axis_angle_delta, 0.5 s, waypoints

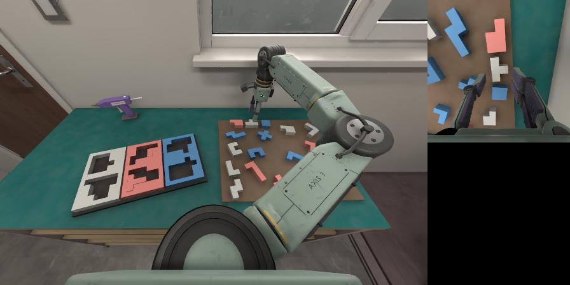R 774 -194 84, -1 1 -100, 100 -9 -1, 51. Base. Head 0 50. Camera 233 0 517, 64 0 -77, 0 -100 0

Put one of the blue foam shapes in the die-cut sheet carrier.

position: 1.3 -2.9 -1.3; rotation: -0.68 -0.66 -0.32 0.6
base: 0.0 0.0 0.0
head: 0.1 -0.1
